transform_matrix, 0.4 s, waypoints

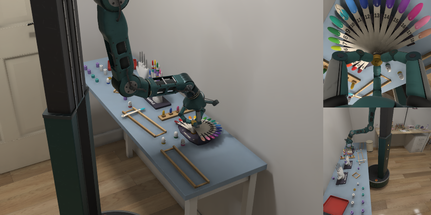R 358 231 834, 0 0 -100, -58 -82 0, 20, tips 0 -19 135, 16 9 136, -16 9 136. Base. Camera 444 -1397 1870, -12 85 -50, 99 14 -1
matrix: 0.818 -0.576 0.001 0.358 -0.576 -0.818 -0.003 0.231 0.003 0.002 -1.000 0.834; gripper: 0.020; thumb: 0.000 -0.019 0.135; index: 0.016 0.009 0.136; middle: -0.016 0.009 0.136
base: 0.000 0.000 0.000

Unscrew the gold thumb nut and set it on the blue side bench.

matrix: 0.890 -0.456 0.003 0.358 -0.456 -0.890 -0.004 0.231 0.004 0.002 -1.000 0.834; gripper: 0.005; thumb: 0.000 -0.010 0.131; index: 0.004 0.002 0.127; middle: -0.004 0.003 0.128
